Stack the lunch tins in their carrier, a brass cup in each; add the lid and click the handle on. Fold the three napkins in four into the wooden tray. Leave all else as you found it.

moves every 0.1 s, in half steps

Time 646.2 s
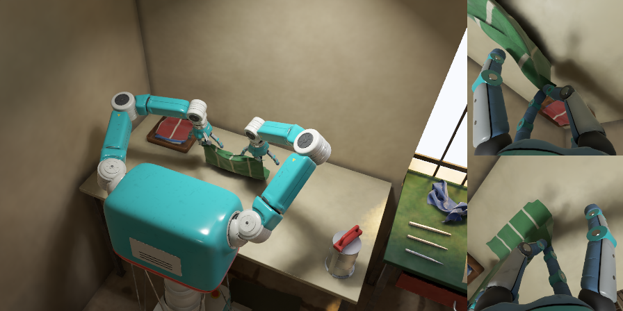C545 R528822570510597523466525410000t500495624i576500622m500504627r425500622e566742506 L471821594510597522464524410000t500505622i576500621m500493622r425500622e394772592

R486528470 L486528470
R486528470 L486528472
R488528471 L486526470
R488528471 L486526470
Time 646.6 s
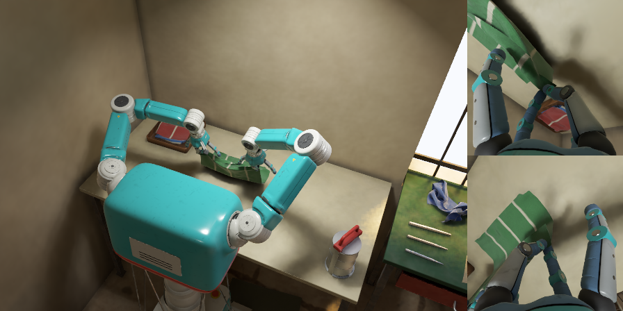C545 R525829564510597523466525410000t500495624i576500622m500504627r425500622e566743506 L468828588510597522464524410000t500505622i576500621m500493622r425500622e393775593

R486526470 L486528470498500501500
R486526470 L486528470
R488528471e494502507 L488528471
R488528471e494502509 L486528470
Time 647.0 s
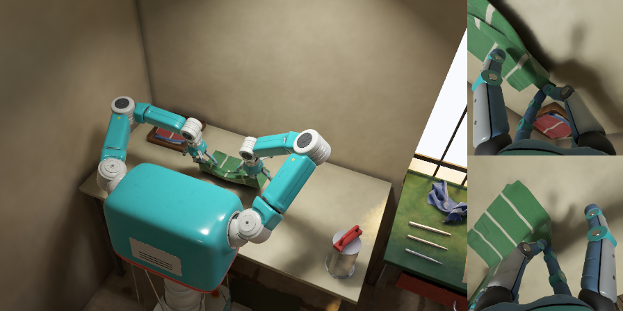C545 R522835557510597523466525409000t500495624i576500622m500504627r425500622e565744508 L465835582509597521464523410000t500505622i576500621m500493622r425500622e392778593

R488524473498500500500e496504509 L486526470
R490522473 L490524473
R491520477 L491520477498500500500
R492514484 L492514482
